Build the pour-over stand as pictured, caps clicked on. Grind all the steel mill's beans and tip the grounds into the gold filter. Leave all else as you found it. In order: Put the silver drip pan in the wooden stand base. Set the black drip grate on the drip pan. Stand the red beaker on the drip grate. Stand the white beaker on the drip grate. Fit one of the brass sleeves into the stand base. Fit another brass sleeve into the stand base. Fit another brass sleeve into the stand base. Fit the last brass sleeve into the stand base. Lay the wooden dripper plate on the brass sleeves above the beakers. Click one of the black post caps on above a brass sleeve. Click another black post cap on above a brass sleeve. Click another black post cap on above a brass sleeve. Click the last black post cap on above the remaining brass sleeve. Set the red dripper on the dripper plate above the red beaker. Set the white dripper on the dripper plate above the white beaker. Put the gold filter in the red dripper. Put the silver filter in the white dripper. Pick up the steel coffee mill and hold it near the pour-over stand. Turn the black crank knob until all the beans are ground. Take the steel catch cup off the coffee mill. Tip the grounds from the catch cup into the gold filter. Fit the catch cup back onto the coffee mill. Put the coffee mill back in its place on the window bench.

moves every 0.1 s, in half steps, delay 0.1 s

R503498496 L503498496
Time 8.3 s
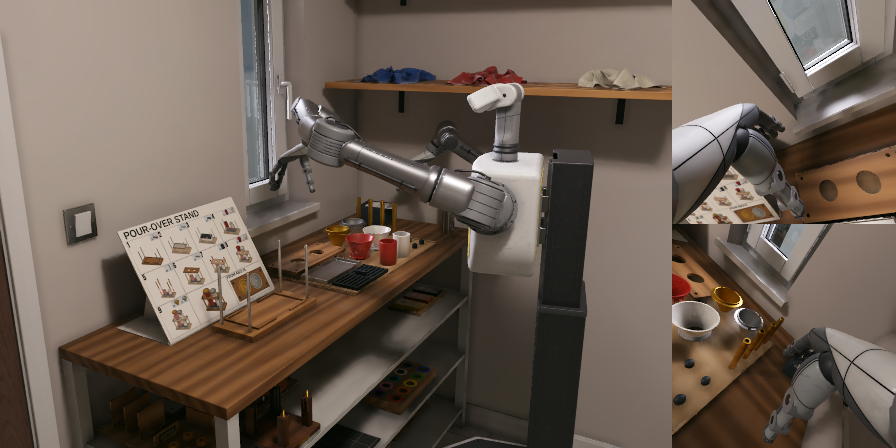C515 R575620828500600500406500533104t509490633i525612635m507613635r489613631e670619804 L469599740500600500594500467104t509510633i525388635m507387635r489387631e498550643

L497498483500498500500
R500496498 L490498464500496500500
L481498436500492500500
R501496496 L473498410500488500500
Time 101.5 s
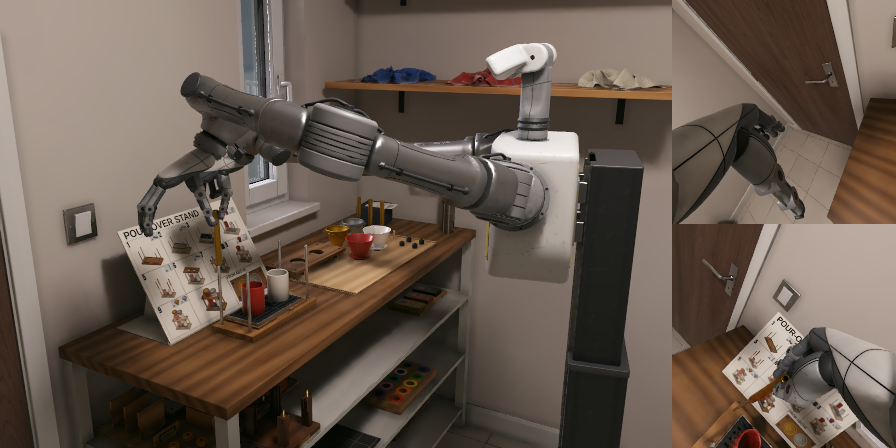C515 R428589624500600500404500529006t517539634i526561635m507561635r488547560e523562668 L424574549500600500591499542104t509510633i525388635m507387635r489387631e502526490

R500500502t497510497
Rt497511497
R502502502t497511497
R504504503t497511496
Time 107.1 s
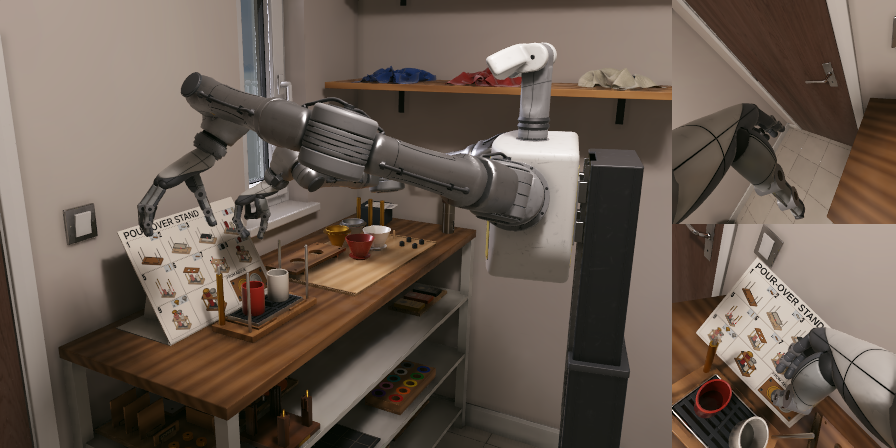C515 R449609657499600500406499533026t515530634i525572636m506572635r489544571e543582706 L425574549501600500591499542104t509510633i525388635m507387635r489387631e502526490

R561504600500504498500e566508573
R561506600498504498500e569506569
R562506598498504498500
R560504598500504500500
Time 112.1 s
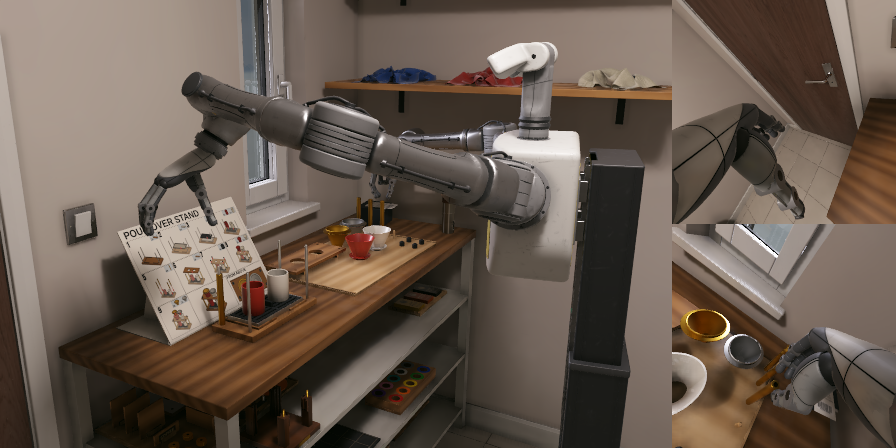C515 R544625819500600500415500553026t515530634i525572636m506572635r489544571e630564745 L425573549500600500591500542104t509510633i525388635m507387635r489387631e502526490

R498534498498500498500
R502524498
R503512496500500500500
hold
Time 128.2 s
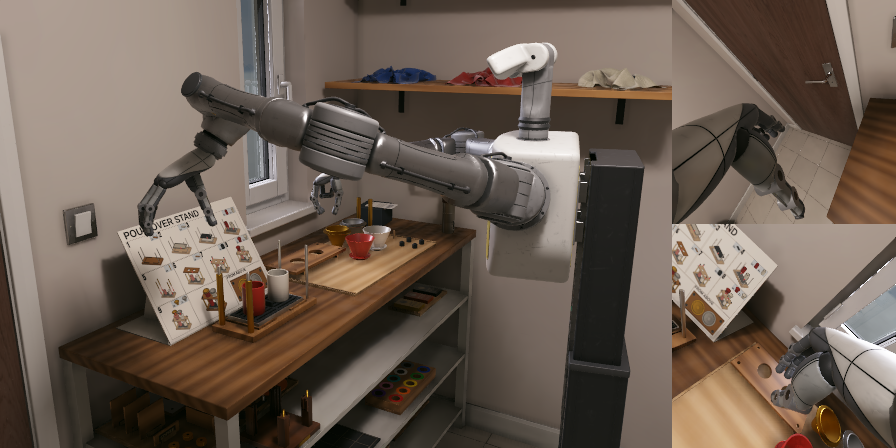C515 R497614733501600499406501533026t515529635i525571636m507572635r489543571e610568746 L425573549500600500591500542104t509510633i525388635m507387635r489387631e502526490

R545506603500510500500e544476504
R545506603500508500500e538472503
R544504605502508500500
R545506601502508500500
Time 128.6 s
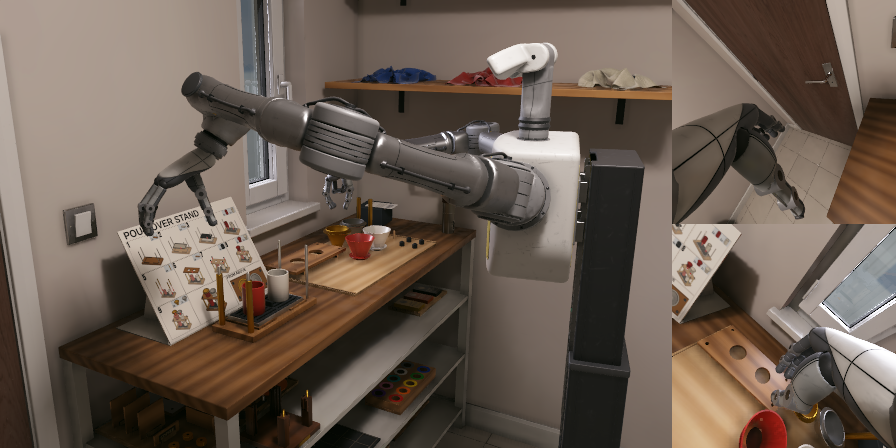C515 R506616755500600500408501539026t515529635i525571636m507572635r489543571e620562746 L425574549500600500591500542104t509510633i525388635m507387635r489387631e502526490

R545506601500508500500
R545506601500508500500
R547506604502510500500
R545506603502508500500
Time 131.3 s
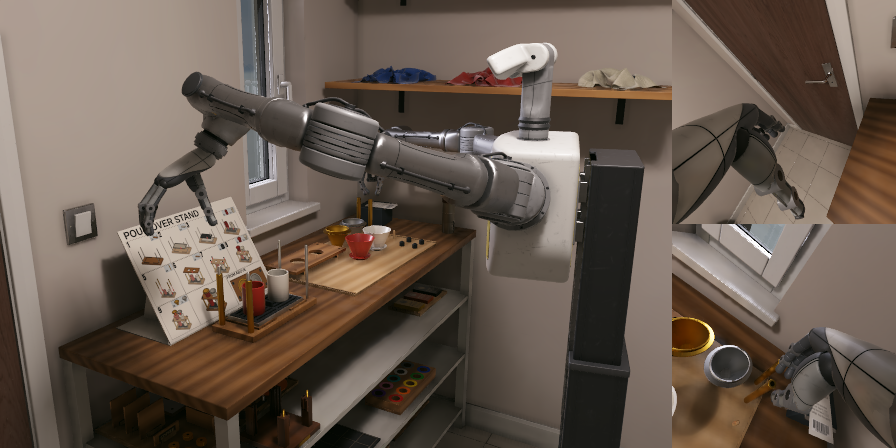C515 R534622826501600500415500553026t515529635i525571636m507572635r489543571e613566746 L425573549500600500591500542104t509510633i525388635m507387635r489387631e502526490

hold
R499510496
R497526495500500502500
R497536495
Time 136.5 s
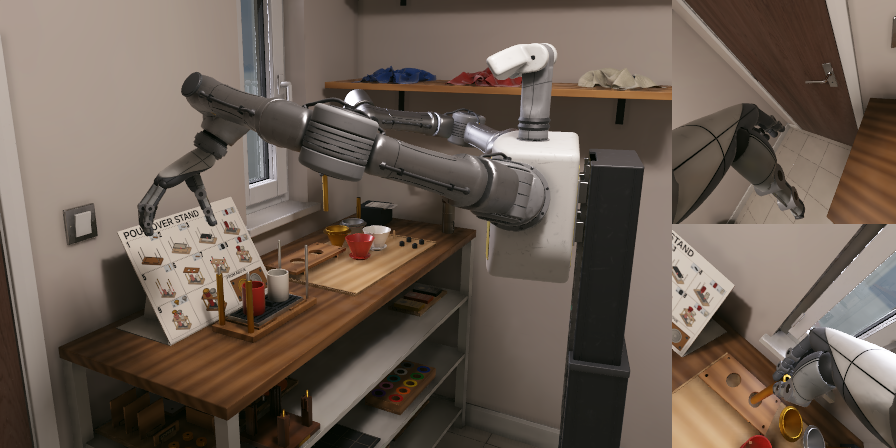C515 R490586737500600500408500539004t517541634i525557635m507564635r489546560e600556744 L425573549500600500591500542104t509510633i525388635m507387635r489387631e502526490

R451482396500494500500t498513495e422506482
R451484396500494500500t498513495e419502477
R453484398500494502500t498513496m499489495
R453486398498494502500t497513496
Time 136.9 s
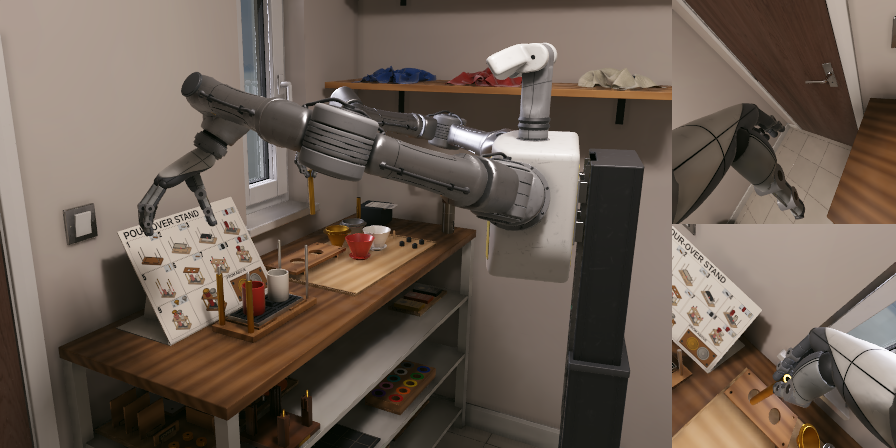C515 R480583716500600500406500535004t517541634i525557635m507564635r489546560e584557740 L425573549500600500591500542104t509510633i525388635m507387635r489387631e502526490

R453488398t497513496
R453488400500496500500t497513495
R454490403500496500500t497513495
R456492407500496500500t497513495
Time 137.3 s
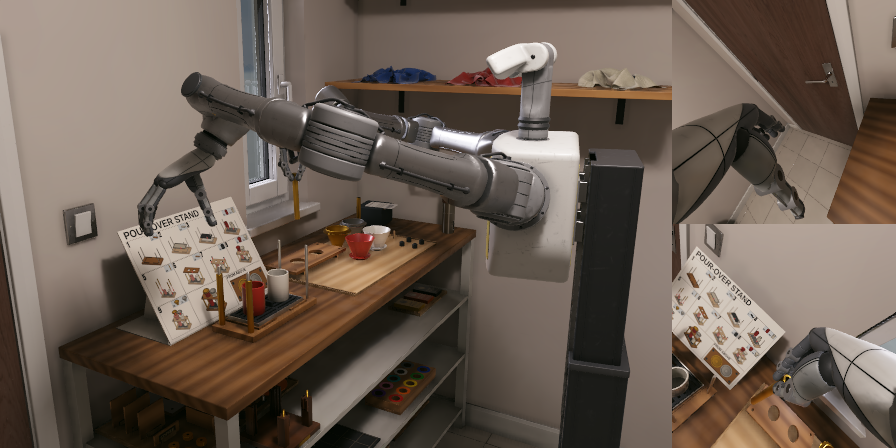C515 R471581697500600500405500532004t517541634i525557635m506564635r489546560e571558734 L424574549500600500591500542104t509510633i525388635m507387635r489387631e502526490

R464500418500496502500t497513495
R470504430t497513496e446502462
R478510449500498502500t497513496e462502471
R484512463t496513496
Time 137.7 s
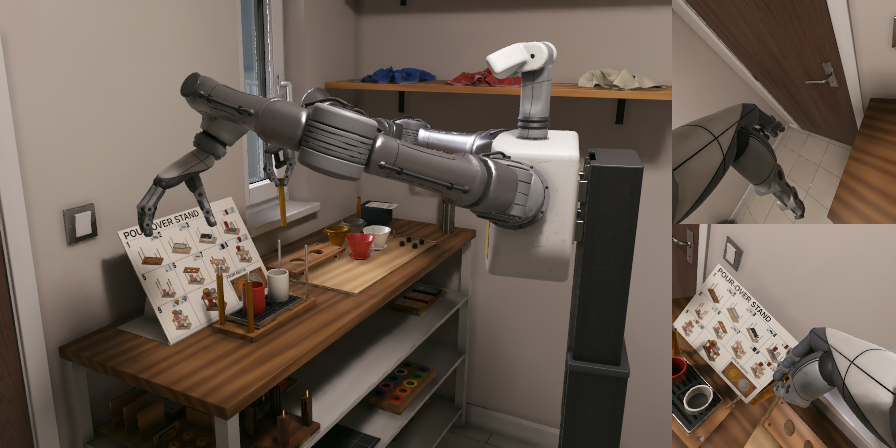C515 R462582679500600500405500530004t517541634i525557635m506564635r489546560e556558724 L424574549500600500591500542104t509510633i525388635m507387635r489387631e502525490

R494516479t496513495
R498514489t496513495
R503514496t496513495i500498499
R504510501t496513495
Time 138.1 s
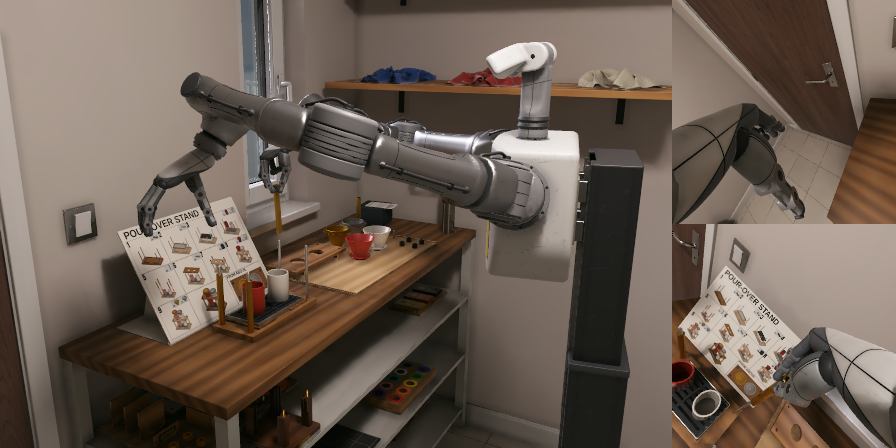C515 R460586676500600500405500530004t517541634i525557635m506564635r489546560e554560722 L424574549500600500591499542104t509510633i525388635m507387635r489387631e502526490

R504504503t496513496
R502502500t496513496i499499500
R502500500t495513496
R504500501t495513496
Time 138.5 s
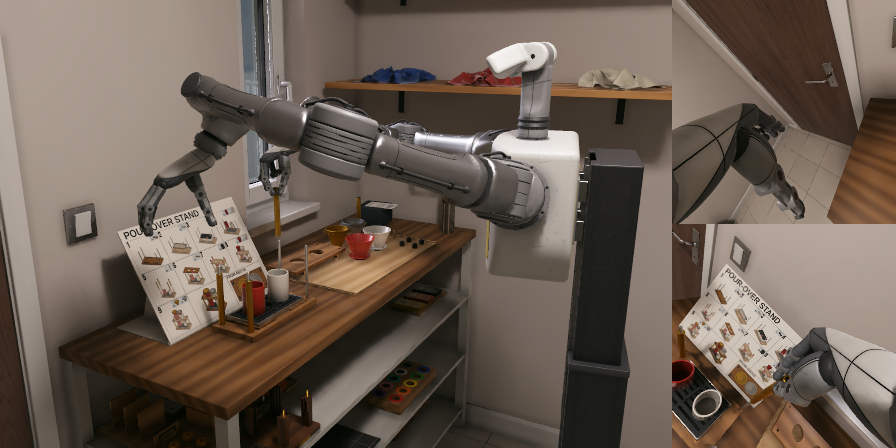C515 R460587676500600500405500530004t517541634i525557635m506564635r489546560e554561722 L424574549500600500591500542104t509510633i525388635m507387635r489387631e502526490

Rt495513495i500498499
Rt495513495
Rt495513495
Rt495513496
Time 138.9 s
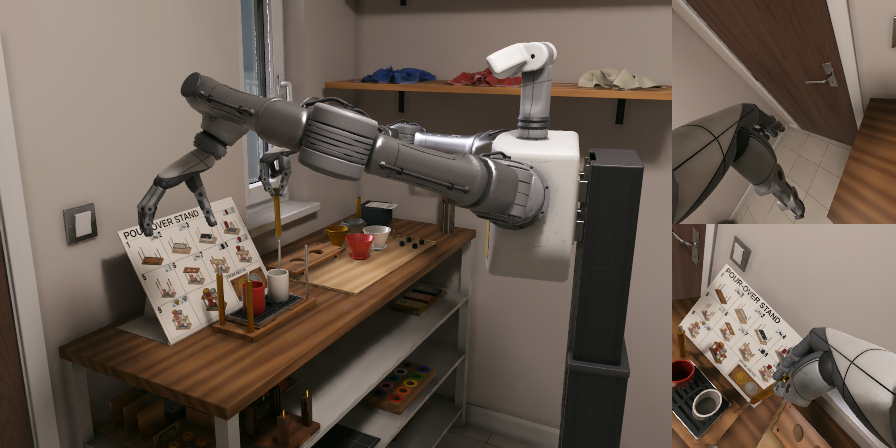C515 R460587676499600500405500530004t517541634i526557635m506564635r489546560e554561722 L424574549500600500591499542104t509510633i525388635m507387635r489387631e502526490

Rt495513496
Rt495513496
Rt495513495
Rt495513495
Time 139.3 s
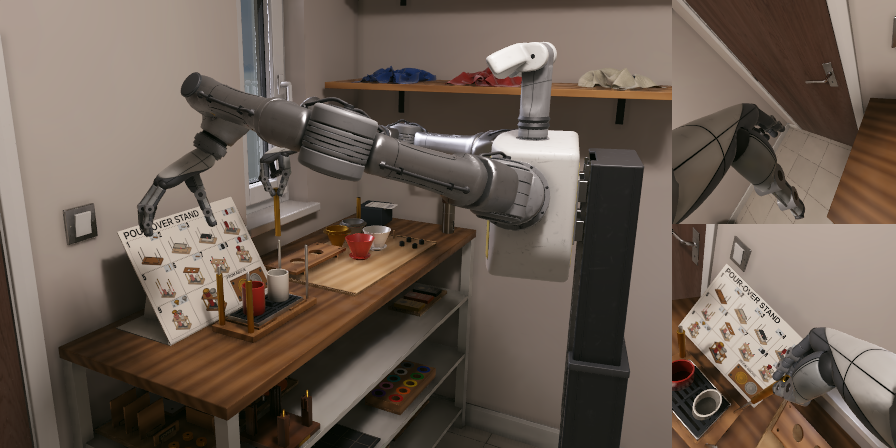C515 R460587676499600500405500530004t517541634i526557635m506564635r489546560e554561722 L424574549500600500591499542104t509510633i525388635m507387635r489387631e502526490

R504500503t495513495
R505500505t495513496m500488495
Rt495513496
R504498503t495513495
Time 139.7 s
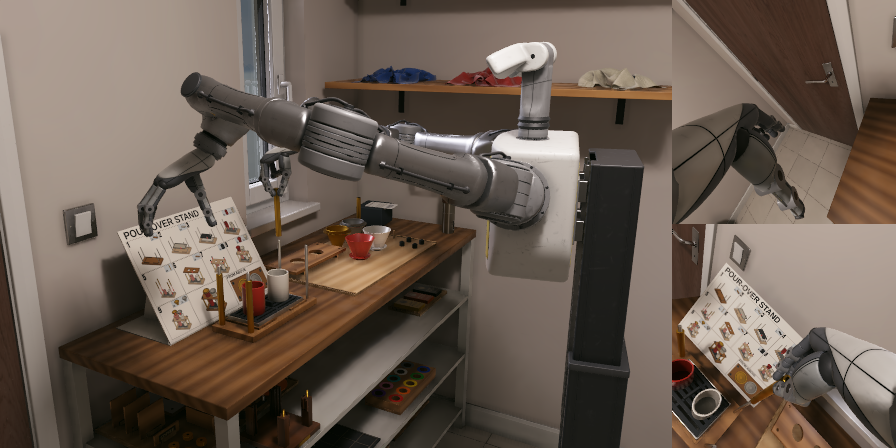C515 R461587677499600500405500530004t517541634i526557635m506564635r489546560e554561722 L424574549500600500591499542104t509510633i525388635m507387635r489387631e502526490

Rt495513495
Rt495513495
Rt495513495
R504500499t495513495
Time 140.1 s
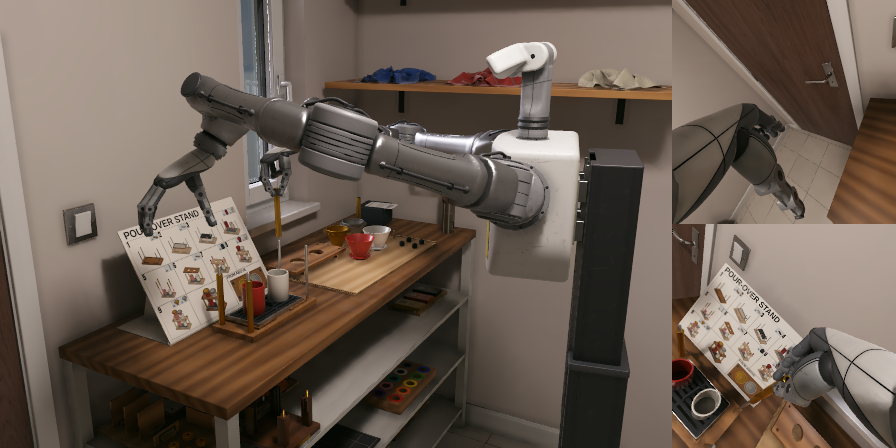C515 R461587677499600500405500530004t517541634i526557635m506564636r489546560e554561722 L424574549500600500591499542104t509510633i525388635m507387635r489387631e502526490

R505502497t495513495
R505506495t495513495
R505506497t495513496
R504506499t495513496
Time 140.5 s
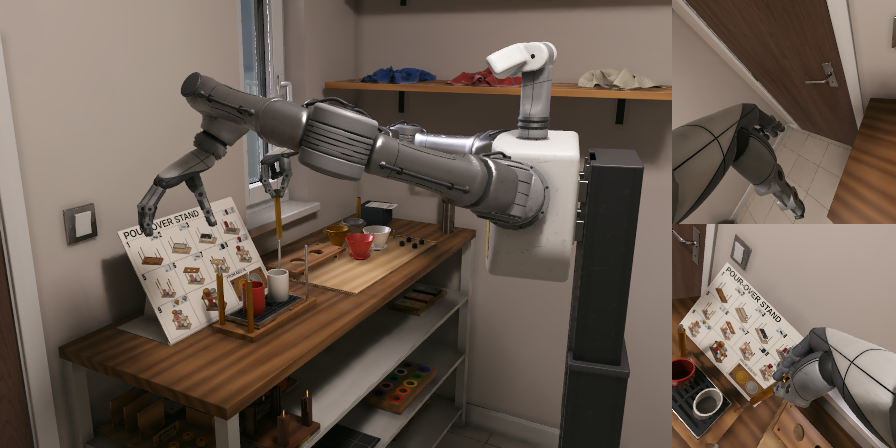C515 R461588676499600500405500530004t517540634i526557634m506564636r489546560e554562722 L424574549500600500591499542104t509510633i525388635m507387635r489387631e502526490

R504506501t495513496
R504508501t495513495
R504506503t495513495
R504504503t495513495
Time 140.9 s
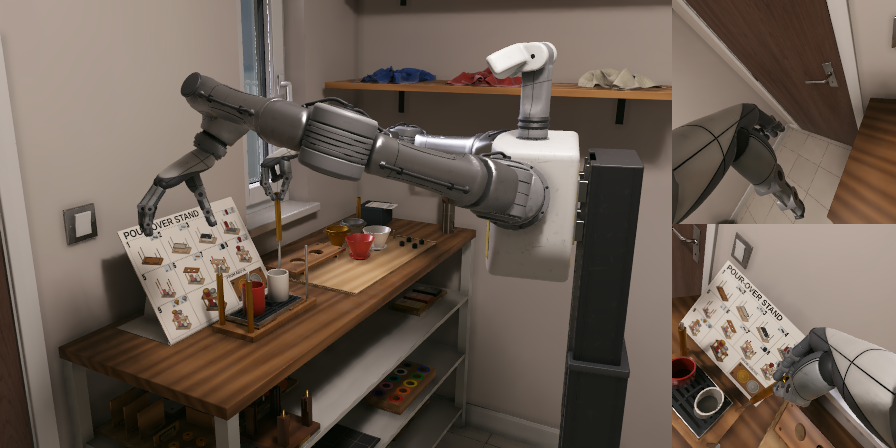C515 R461590676499600500405500530004t517540634i526557634m506564635r489546560e554563722 L424574549500600500591499542104t509510633i525388635m507387635r489387631e502526490

Rt495513496
R502502500500500498500t495513496
Rt495513496
Rt495514495
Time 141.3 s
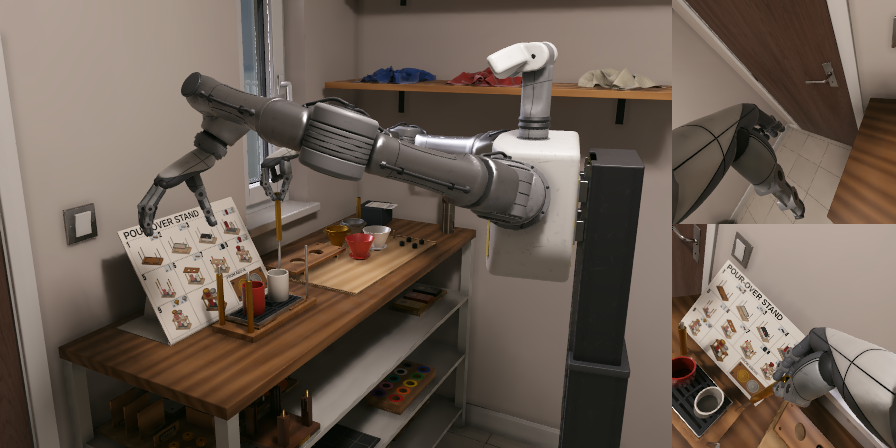C515 R461590676500600500405500530004t517540634i526557634m506564635r489546560e554563722 L425574549500600500591500542104t509510633i525388635m507387635r489387631e502526490

R504500503t495514495
R504490503t495513495
R504482503t495513495
R504484501t495513495
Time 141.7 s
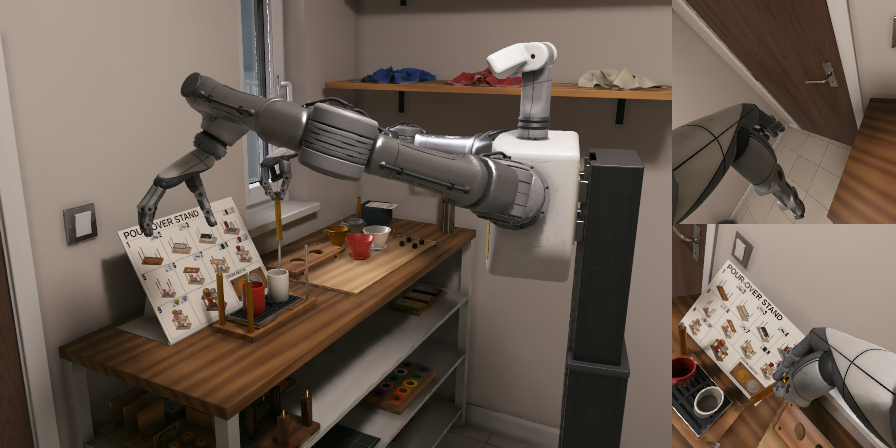C515 R461589676500600500405500530004t517540634i526557634m506564636r489546560e554562722 L424574549501600500591499542104t509510633i525388635m507387635r489387631e502526490

Rt495513495
R504496501t495513495
Rt495513496
Rt495513496
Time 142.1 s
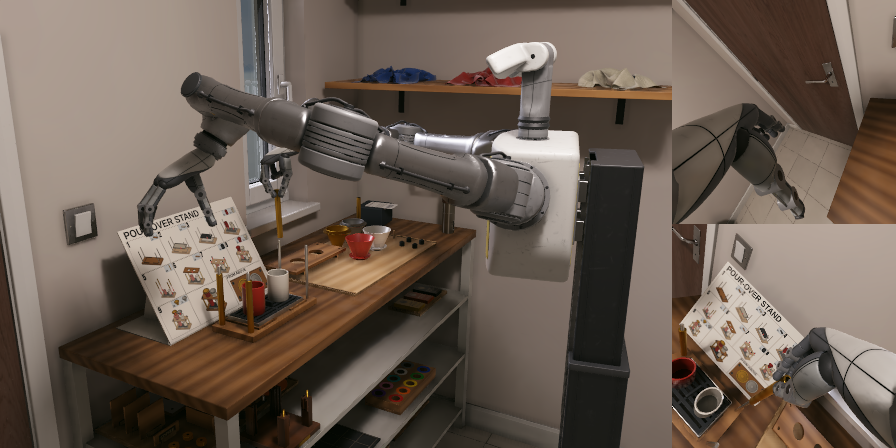C515 R461588676500600500405500530004t517540634i526557634m506564636r489546560e554561722 L425574549500600500591500542104t509510633i525388635m507387635r489387631e502526490

Rt495513496
Rt495514495
R501498504t495514495
R499500506t495514495
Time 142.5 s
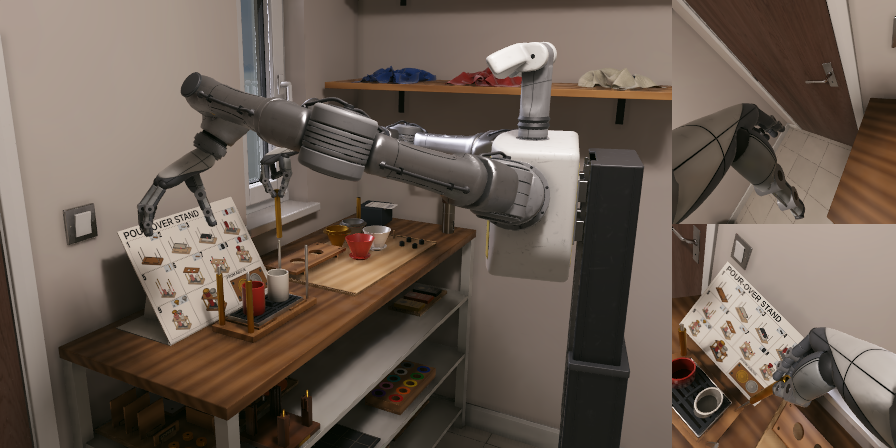C515 R461588676500600500405500530004t517540634i526557634m506564636r489546560e554561722 L424574549500600500591499542104t509510633i525388635m507387635r489387631e502526490

R499504506t495513495
R499506504t495513495
R501504504t495513495
R502504502t495513495
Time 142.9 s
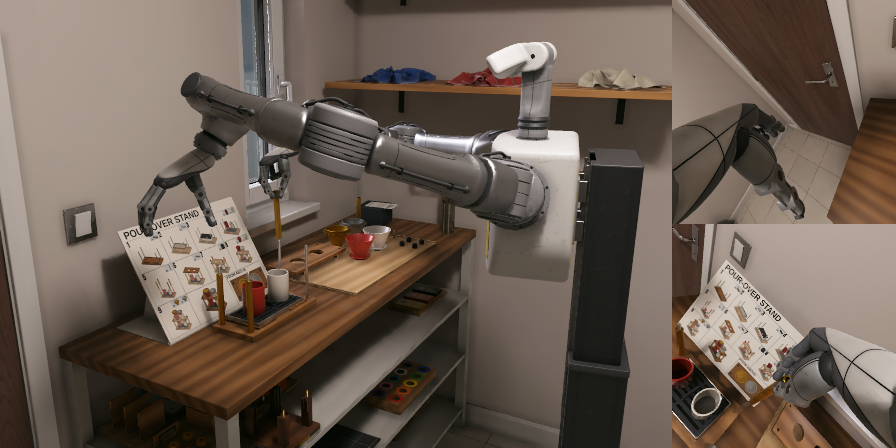C515 R460589677500600500405500530004t517540634i526557634m506564636r489546560e554562722 L424574549500600500591499542104t509510633i525388635m507387635r489387631e502526490

R504508501t495513496
R504508501t495513496
R504504501t495513496
Rt495514495
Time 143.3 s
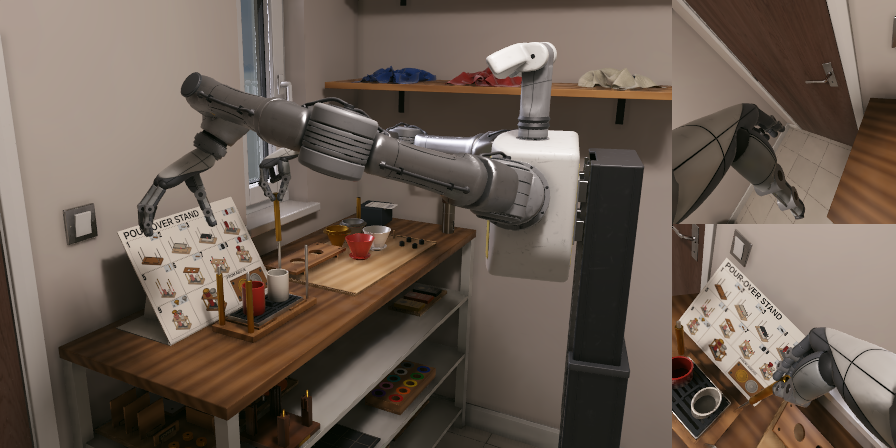C515 R460591677500600500405500530004t517540634i526557634m506564636r489546560e554563722 L424574549500600500591499542104t509510633i525388635m507387635r489387631e502526490

R502498500t495514495
Rt495514495
R504502501t495513495
R504512499t495513495
R507528497t495513495
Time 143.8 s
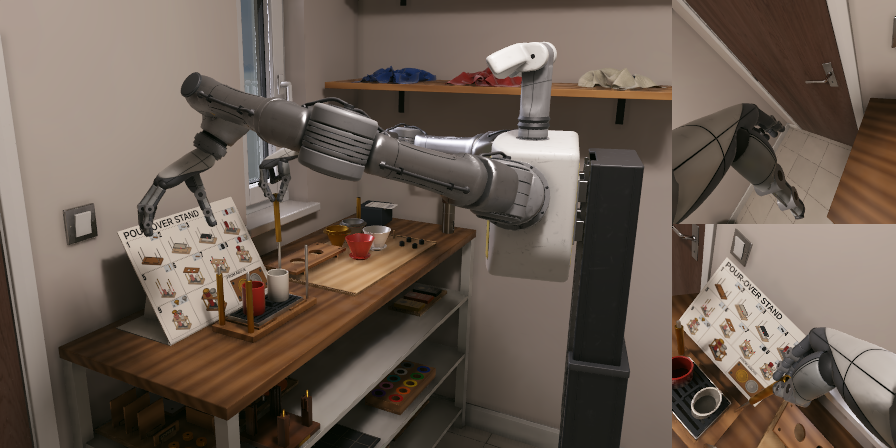C515 R460592677500600500405500530004t517540634i526557634m506564636r489546560e554564722 L424574549500600500591499542104t509510633i525388635m507387635r489387631e502526490

R509544494t495513495
R511562494t495513496
R509574495t495513496e508540501
R504582499t495513496
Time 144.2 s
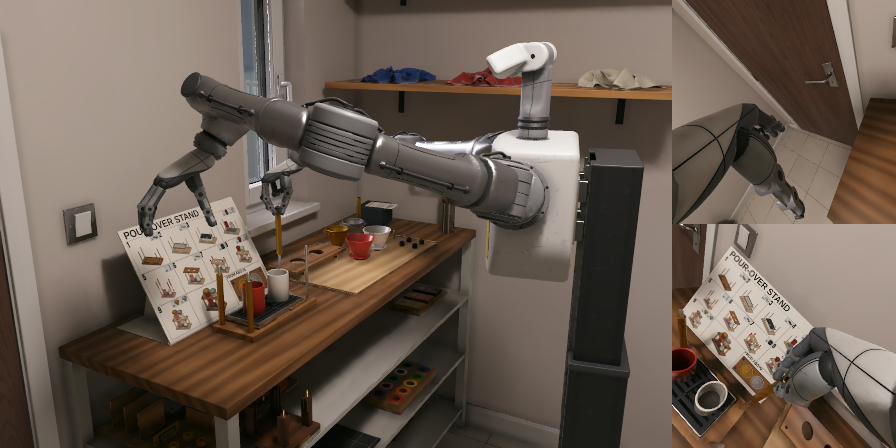C515 R461604675500600500405500530004t517540634i526557634m506564635r489546560e556571723 L424574549501600500591499542104t509510633i525388635m507387635r489387631e502526490

R502584500t495514495
R502584500t495514495
R504574501t495514495
R504558501t495514495
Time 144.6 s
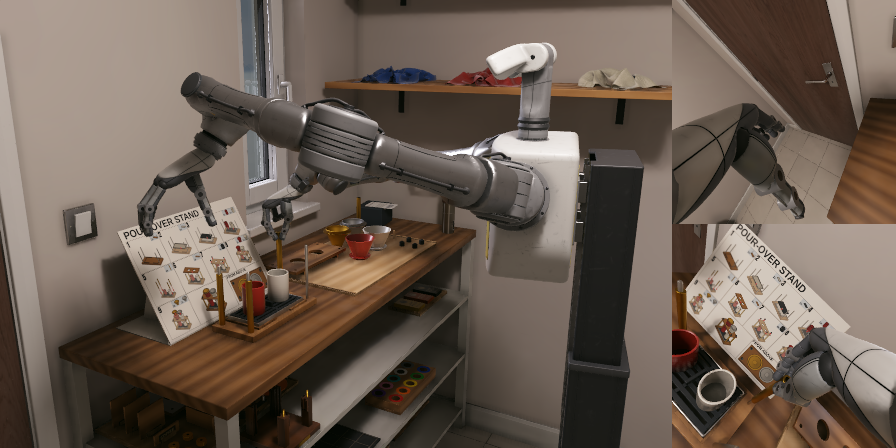C515 R461622676500600500405500530004t517540634i526557634m506564636r489546560e557581722 L424574549500600500591499542104t509510633i525388635m507387635r489387631e502526490

R504540501t495514495
R504524501t495514495
R504512501t495514495
R502504500t495514495
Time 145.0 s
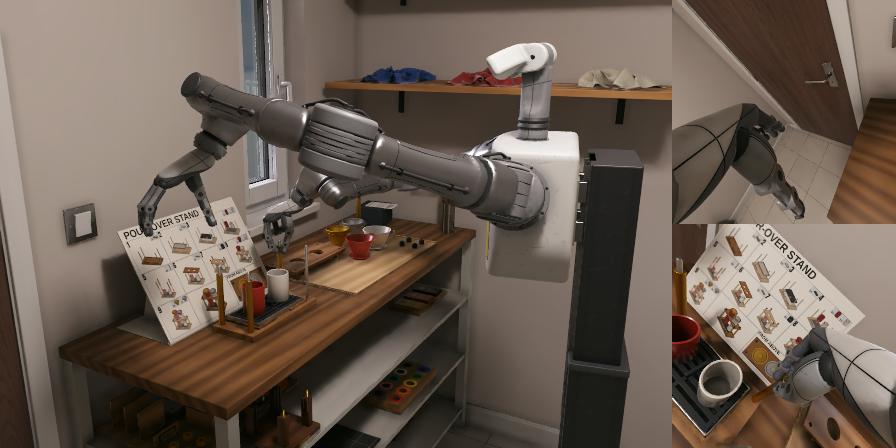C515 R461628675500600500405500530004t517540634i526557634m506564636r489546560e558585721 L424574549500600500591500542104t509510633i525388635m507387635r489387631e502526490

Rt495514495
Rt495514495
Rt495514495
Rt495514495
Rt496509497i500499500m500493497
Rt499502499i500499500m500498499
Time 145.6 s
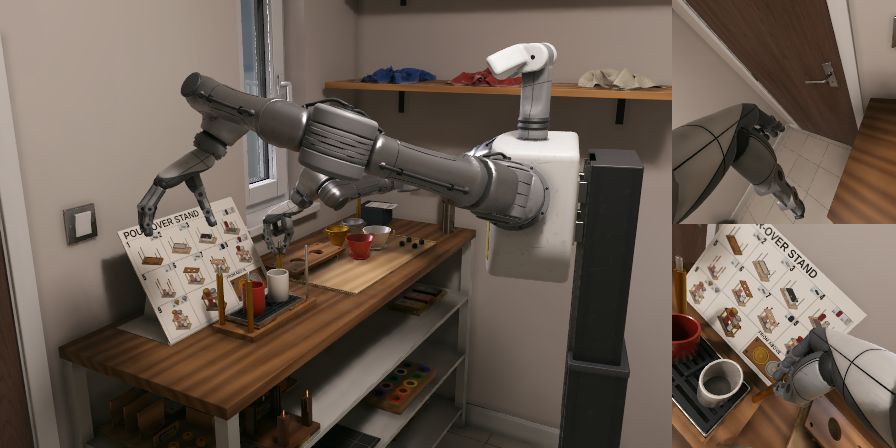C515 R461628675500600500405500530004t517540634i526557635m506564636r489546560e558585721 L424574549500600500591499542104t509510633i525388635m507387635r489387631e502526490

Rt500499500i500501500m500501500
hold
Ri500502500m500501500
Rt500499500i500502500
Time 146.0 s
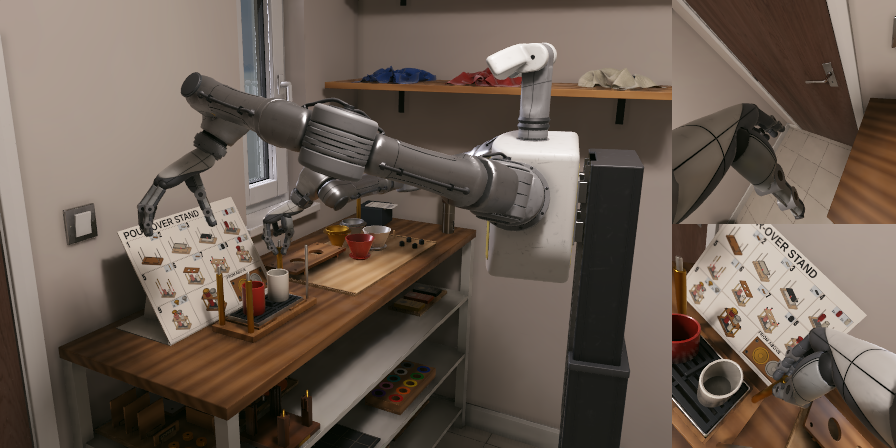C515 R461628675500600500405500530007t517538634i526558635m506566636r489546560e558585721 L424574549500600500591499542104t509510633i525388635m507387635r489387631e502526490

Rt499496500i500504500m500503500
Rt499492499i500509500m500507499r500499504
Rt499494500i500509501m500505500r500497507
Ri500507501m500501500r500497507
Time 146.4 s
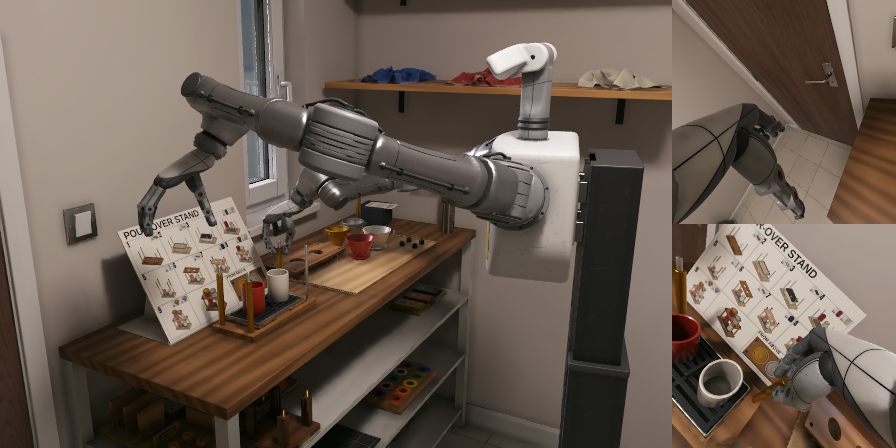C515 R461628675500600500405500530021t516532634i526566635m506572635r489545564e558585721 L424574549500600500591500542104t509510633i525388635m507387635r489387631e502526490

R504492501m500498500r500499506
R504474501r500500504e494482501
R504452503t500499500i500502500m500501500e491470503
R504436503i500502500e489464502
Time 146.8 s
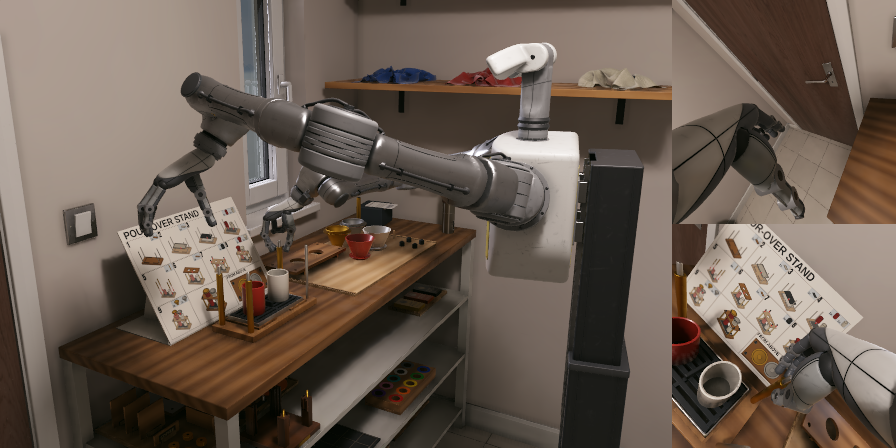C515 R461624676500600500405500530023t515531634i526570635m506570635r489543570e558582722 L424574549501600500591499542104t509510633i525388635m507387635r489387631e502526490

R506432509500502500500i500502500r500500501e495464505
R513440529500504500500e509464516
R523456555500506500500
R535472579500508500500
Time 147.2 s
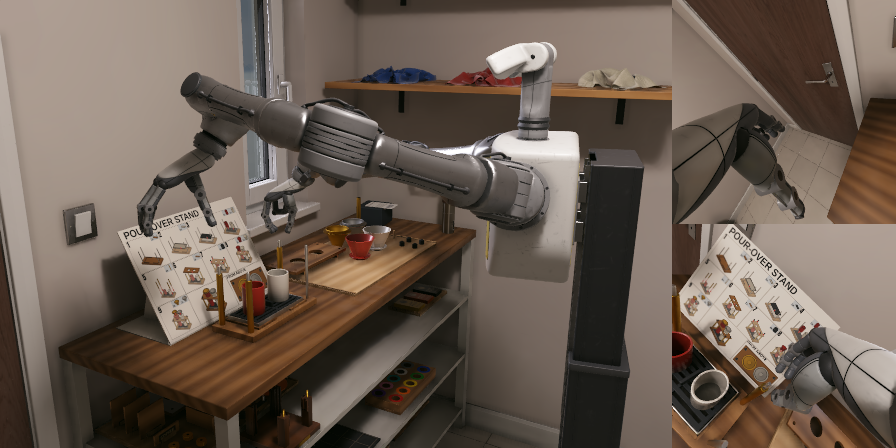C515 R463612681500600500405500532025t515530634i526572635m506572636r489543571e560574726 L424574549501600500591499542104t509510633i525388635m507387635r489387631e502526490

R542482597500510500500
R544490605500512500500
R546496606500514500500
R544502605500516500500e563488534
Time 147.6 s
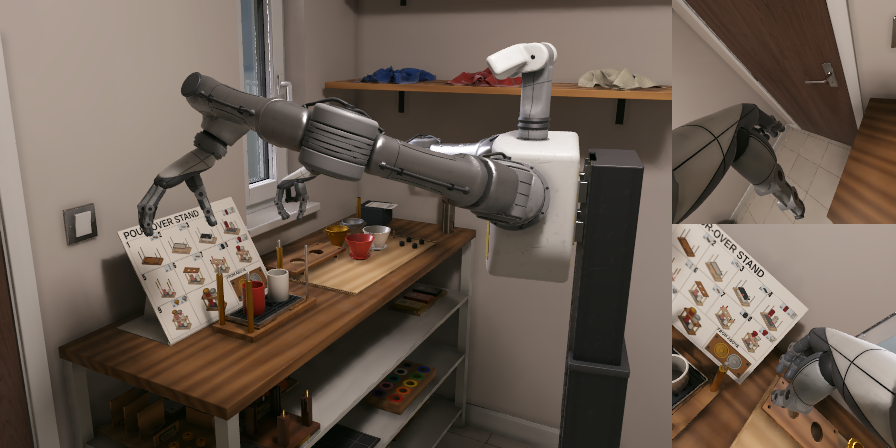C515 R472609702500600500409500540025t515530634i526572635m506572636r489543571e574572735 L425573549500600500591499542104t509510633i525388635m507387635r489387631e502526490

R544504605500516500500e560488529
R544504605500516500500e557490524
R545506603500516500500e559488523
R545506603500516500500
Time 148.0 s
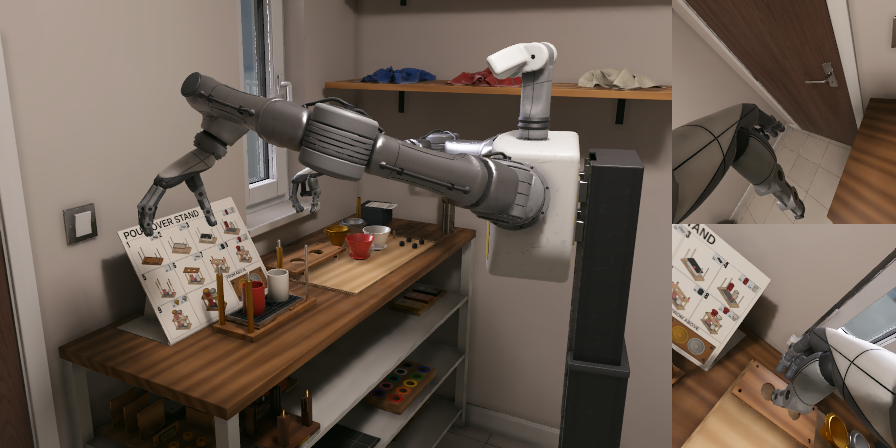C515 R481611725500600499414500551025t515530634i526572635m506572636r489543571e588569741 L425574549500600500591500542104t509510633i525388635m507387635r489387631e502526490

R545508603500516500500
R543506603502518500500
R543508603502518500500
R543510603500518498500
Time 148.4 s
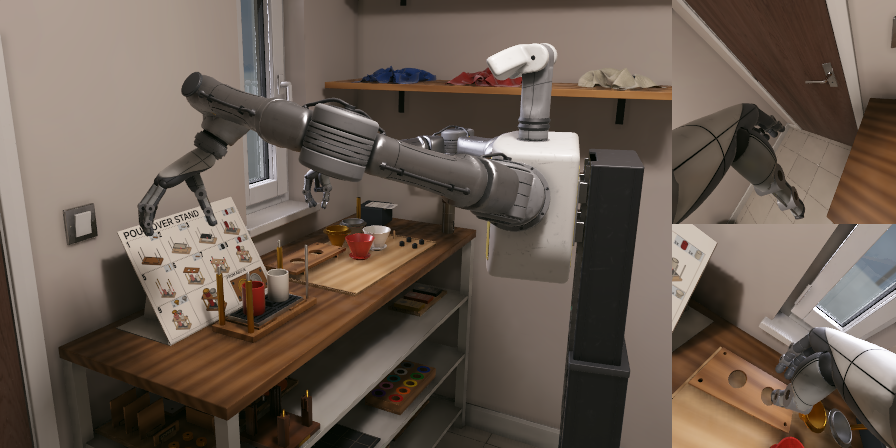C515 R489613747500600500421500561025t515530634i526572635m506572636r489543571e599567744 L425573549500600500591500542104t509510633i525388635m507387635r489387631e502526490

R545510603500518500500
R545508603502518500500e528488505
R545508601502518500500
R543508601502518500500
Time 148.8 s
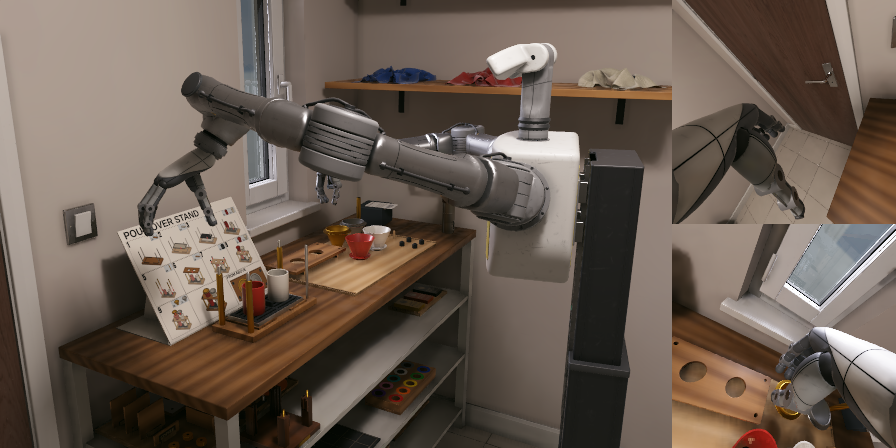C515 R497615766500600499428500570025t515530634i526572635m506572636r489543571e605565745 L425573549500600500591500542104t509510633i525388635m507387635r489387631e502526490

R543510601502516500500
R543510601502516500500
R543510603500516500500
R543510603500516500500
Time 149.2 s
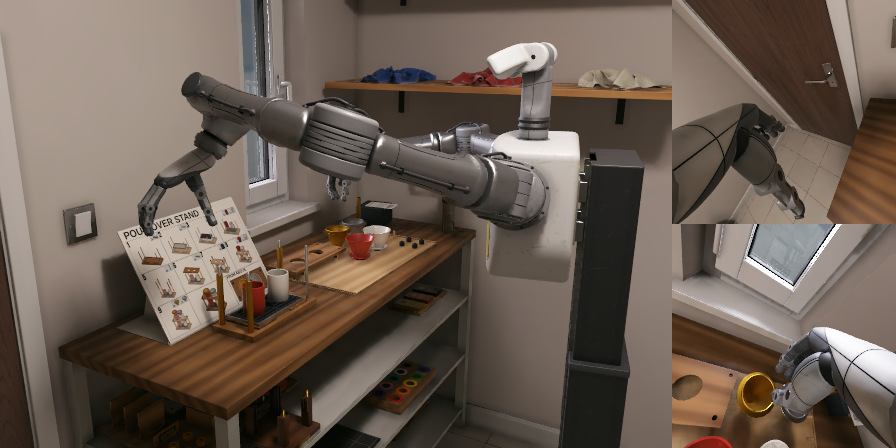C515 R507618791500600499438501579025t515530634i526572635m506572636r489543571e609565746 L425573549500600500591500542104t509510633i525388635m507387635r489387631e502526490

R543510601502516500500
R543510599502514500500e480508497
R543510599502514500500e468508496
R542508597502512500500
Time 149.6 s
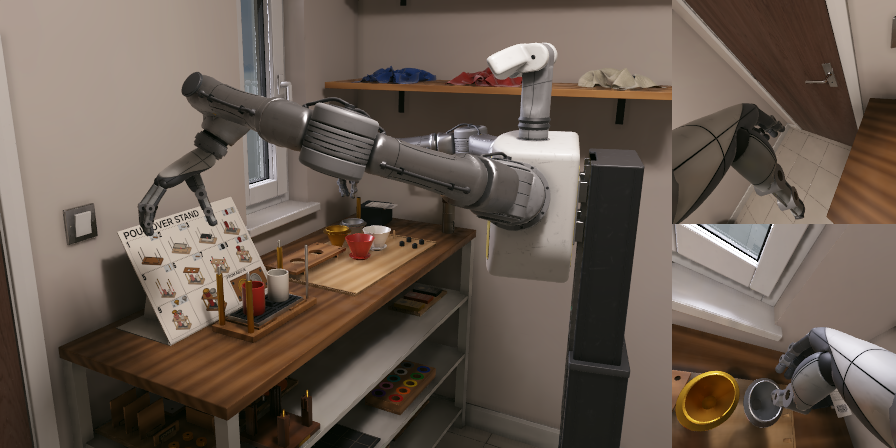C515 R515620810500600499446501584025t515530634i526572635m506572636r489543571e608566745 L425573549500600500591500542104t509510633i525388635m507387635r489387631e502526490

R537508590502510500500
R531506575504508501500
R523504555504506501500
R514502535502504500500
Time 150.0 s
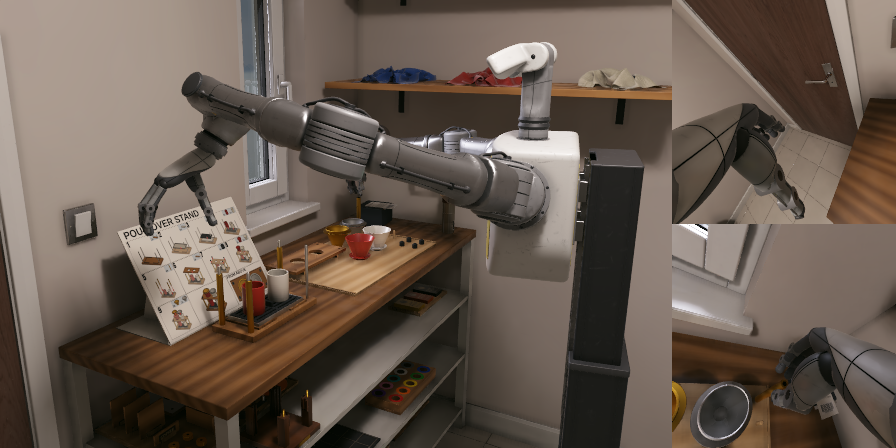C515 R522622830499600499452500588025t515530634i526572635m506572636r489543571e597569743 L425573550500600500591500542104t509510633i525388635m507387635r489387631e502526490

R509498520
R505498507502502498500
hold
R503500496
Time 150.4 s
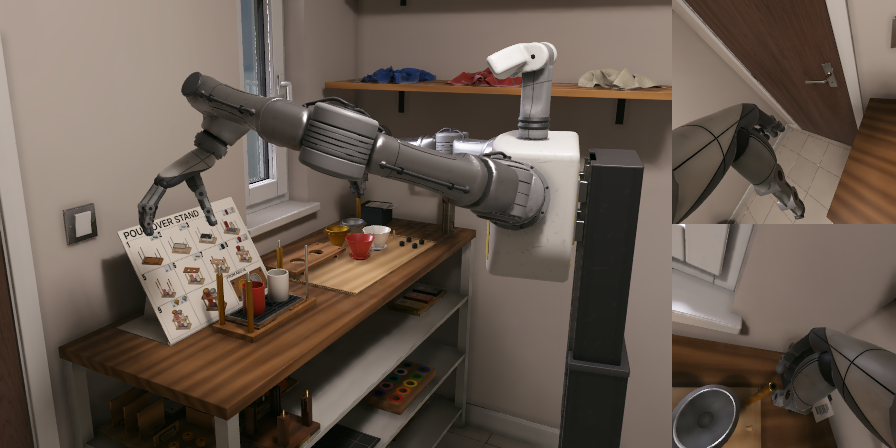C515 R523623833500600500453500588025t515530634i526572635m506572636r489543571e593570742 L425573549500600500591500542104t509510633i525388635m507387635r489387631e502526490

R503500496
hold
hold
R501498494
hold
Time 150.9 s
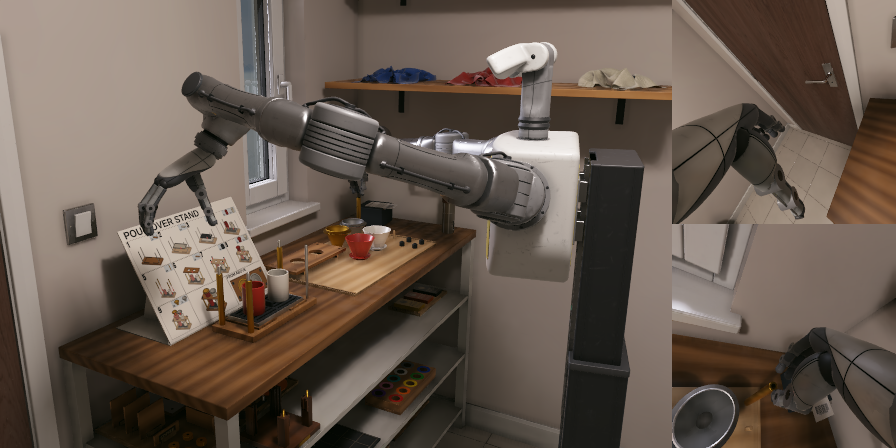C515 R523623833500600500453500588025t515530634i526572635m506572636r489543571e593570742 L425573549500600500591500542104t509510633i525388635m507387635r489387631e502526490

hold
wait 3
R501496492
R502496490
hold
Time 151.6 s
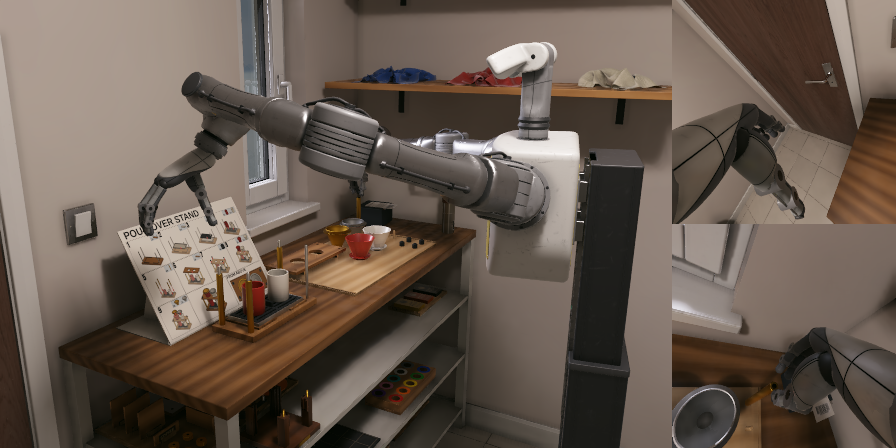C515 R523623833500600500453500588025t515530634i526572635m506572636r489543571e594570742 L425573549500600500591500542104t509510633i525388635m507387635r489387631e502526490

hold
hold
R503510496
R503524496
